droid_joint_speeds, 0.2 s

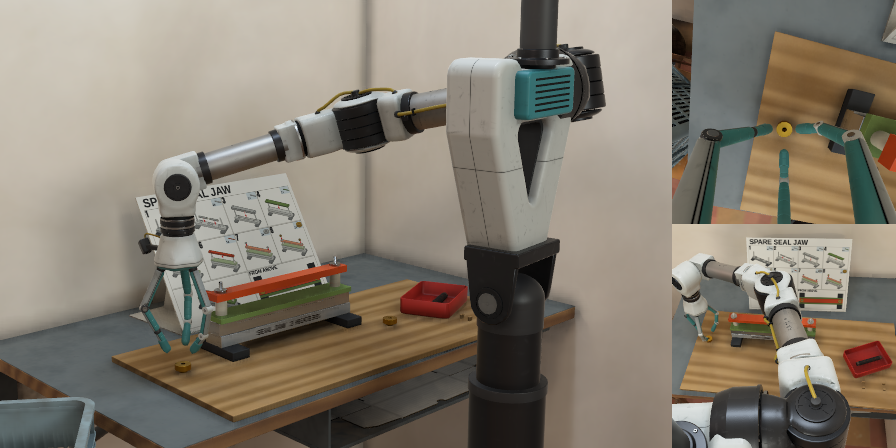R joints 79 -4 -101 47 -91 75 -13, 577 151 64, -1 0 -100, -42 -91 0, 40, tips 0 -27 199, 23 14 199, -23 13 199. Torso joints 462. Base. Camera -738 1331 674, 62 -76 -22, -77 -63 0

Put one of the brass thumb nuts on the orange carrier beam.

[0.00, 0.00, 0.00, 0.00, 0.00, 0.00, 0.00, 0.77, 0.000, 0.000, 0.000, 0.000, 0.000, 0.000, 0.000, 0.000, 0.000, 0.000, 0.000, 0.000, 0.00]
